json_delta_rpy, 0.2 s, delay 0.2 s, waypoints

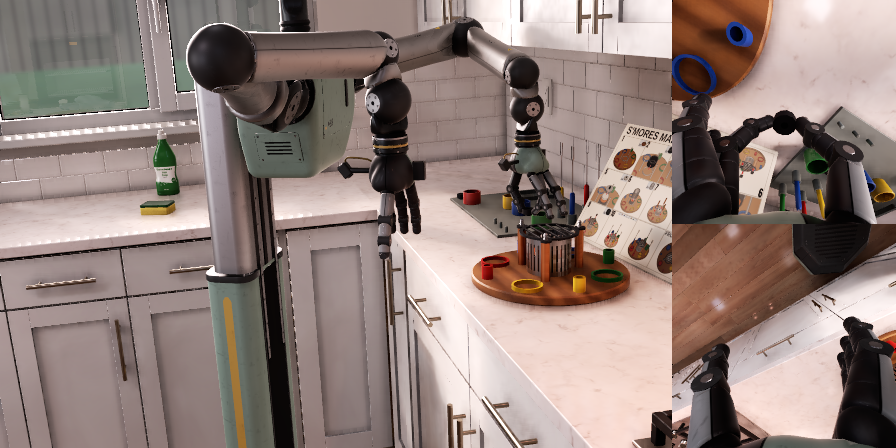R 338 -358 193, 0 0 -100, 0 100 0, 126, tips 0 -75 145, 23 74 147, 0 74 147, -23 74 147. L 520 221 100, 1 -2 -100, -79 62 -2, 22, tips 0 21 145, 23 -85 142, 0 -18 146, -23 -84 142. Base. Camera 661 -1651 573, -30 92 -26, 95 30 -7

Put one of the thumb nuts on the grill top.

{"right": {"position": {"x": -0.2, "y": 0.2, "z": -0.1}, "thumb": {"thumb_x": 0.0, "thumb_y": 0.1, "thumb_z": 0.0}, "index": {"index_x": 0.0, "index_y": -0.1, "index_z": 0.0}, "middle": {"middle_x": 0.0, "middle_y": -0.1, "middle_z": 0.0}, "ring": {"ring_x": 0.0, "ring_y": -0.1, "ring_z": 0.0}}, "left": {"position": {"x": 22.9, "y": -110.9, "z": 34.1}, "rotation": {"roll": -0.8, "pitch": -0.7, "yaw": 14.6}, "grip": 0.05, "thumb": {"thumb_x": 0.0, "thumb_y": -4.5, "thumb_z": -1.2}, "index": {"index_x": 0.0, "index_y": 0.5, "index_z": 0.3}, "middle": {"middle_x": 0.0, "middle_y": 6.2, "middle_z": -2.0}, "ring": {"ring_x": 0.0, "ring_y": 0.1, "ring_z": 0.1}}, "base": {"forward": 0.0, "left": -0.3, "turn_left": 0.0}}
